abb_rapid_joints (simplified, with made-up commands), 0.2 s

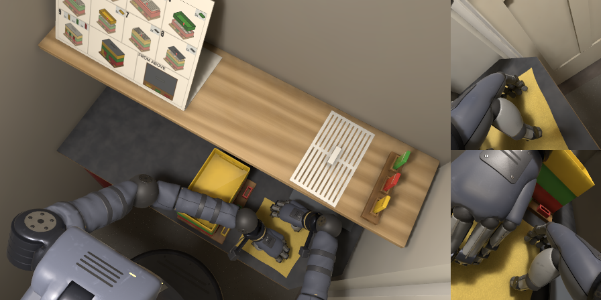R joints 24 34 -28 74 77 -76 -80, 495 -245 738, 0 1 -100, 7 100 1, 75, tips 15 2 124, 21 92 125, 4 92 125, -13 92 122, -27 90 109. L joints 46 -8 -87 65 58 -44 -20, 376 -240 738, 0 -1 -100, -1 100 -1, 75, tips 15 -1 125, 21 -92 125, 4 -92 126, -12 -92 121, -28 -93 108. Torso joints 723. Base. Camera 160 -166 2115, 31 16 -94, 51 -86 3
T_ROB_R: MoveAbsJ [24.0,34.4,-27.8,73.8,77.4,-75.8,-80.4], v10, fine, tool0;
T_ROB_R: g_MoveTo 74.6;
T_ROB_R: Set_thumb [15.1,2.0,124.4];
T_ROB_R: Set_index [20.7,91.6,125.4];
T_ROB_R: Set_middle [4.3,91.7,125.3];
T_ROB_R: Set_ring [-12.5,92.1,121.6];
T_ROB_R: Set_little [-27.1,90.3,108.8];
T_ROB_L: MoveAbsJ [45.6,-8.3,-86.9,64.8,58.0,-44.1,-19.9], v10, fine, tool0;
T_ROB_L: g_MoveTo 75.3;
T_ROB_L: Set_thumb [15.1,-1.5,124.6];
T_ROB_L: Set_index [21.0,-91.8,125.2];
T_ROB_L: Set_middle [3.7,-91.8,125.6];
T_ROB_L: Set_ring [-12.2,-91.8,121.4];
T_ROB_L: Set_little [-27.8,-93.5,107.7];
Set_torso [723.1];
Set_base [0.0,0.0,0.0];

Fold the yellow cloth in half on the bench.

T_ROB_R: MoveAbsJ [24.0,34.1,-27.9,73.0,77.3,-75.5,-81.1], v20, fine, tool0;
T_ROB_R: g_MoveTo 74.3;
T_ROB_R: Set_thumb [15.2,2.1,124.4];
T_ROB_R: Set_index [20.6,91.8,125.4];
T_ROB_R: Set_middle [4.3,91.9,125.3];
T_ROB_R: Set_ring [-12.5,92.3,121.6];
T_ROB_R: Set_little [-27.7,92.6,108.3];
T_ROB_L: MoveAbsJ [45.3,-8.5,-86.9,64.1,58.2,-43.8,-20.4], v20, fine, tool0;
T_ROB_L: Set_index [20.9,-91.3,125.1];
T_ROB_L: Set_middle [3.8,-91.1,125.5];
T_ROB_L: Set_ring [-12.1,-92.0,121.4];
T_ROB_L: Set_little [-27.7,-93.6,107.7];
